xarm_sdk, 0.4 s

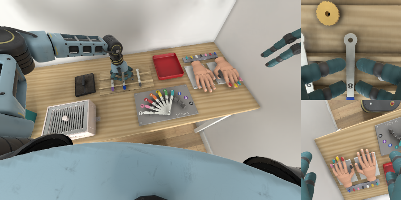R 385 -351 1163, 0 0 -100, 0 100 0, 112, tips 19 -66 131, 19 66 131, -19 66 131, -19 -66 131. L 518 212 838, 0 0 -100, 30 -95 0, 12, tips 19 14 109, 19 -14 109, -19 -14 109, -19 14 109. Base. Head 6 63. Camera 116 6 1377, 45 5 -89, 11 -99 0
right.set_servo_cartesian([384.5, -351.4, 1163.4, 179.9, -0.1, -180.0])
right.set_gripper_position(850)
right.move_thumb(18.6, -65.8, 131.2)
right.move_index(18.6, 65.7, 131.2)
right.move_middle(-18.6, 65.7, 131.2)
right.move_ring(-18.6, -65.7, 131.2)
left.set_servo_cartesian([518.1, 212.4, 837.6, 179.9, 0.2, 17.4])
left.set_gripper_position(94)
left.move_thumb(18.5, 14.4, 108.7)
left.move_index(18.6, -14.2, 108.6)
left.move_middle(-18.6, -14.1, 108.8)
left.move_ring(-18.6, 14.3, 109.4)
base.move(0.0, 0.0, 0.0)
head.move(6.1, 62.9)

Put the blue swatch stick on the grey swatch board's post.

right.set_servo_cartesian([384.7, -351.3, 1163.4, 179.9, -0.1, -180.0])
left.set_servo_cartesian([516.3, 211.9, 828.1, 180.0, 0.2, 17.9])
left.move_thumb(18.5, 14.4, 108.6)
left.move_index(18.6, -14.3, 108.5)
left.move_ring(-18.6, 14.4, 109.3)
